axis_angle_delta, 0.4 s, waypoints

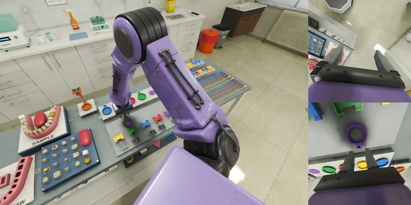R 508 -314 47, 24 -10 -96, 38 93 0, 34. L 380 448 343, 0 0 -100, 0 100 0, 94. Base. Head -53 48. Camera 98 -62 650, 40 -53 -75, -80 -61 0

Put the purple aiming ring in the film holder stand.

right position: 0.0 0.0 -3.0; rotation: 0.84 0.46 0.27 0.1
left position: 0.0 0.0 0.0
base: 0.0 0.0 0.0
